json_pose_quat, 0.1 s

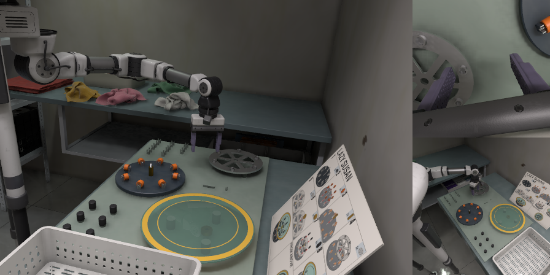R 712 -283 106, -1 0 -100, -91 41 1, 78. Base. Camera 43 -1177 579, 56 75 -36, 81 -58 7
{"arm": {"position": [0.712, -0.283, 0.106], "rotation": [0.004, 0.542, -0.841, -0.001], "gripper": 0.078}, "base": [0.000, 0.000, 0.000]}

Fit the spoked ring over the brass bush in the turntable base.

{"arm": {"position": [0.762, -0.291, 0.104], "rotation": [-0.001, 0.556, -0.831, 0.001]}}
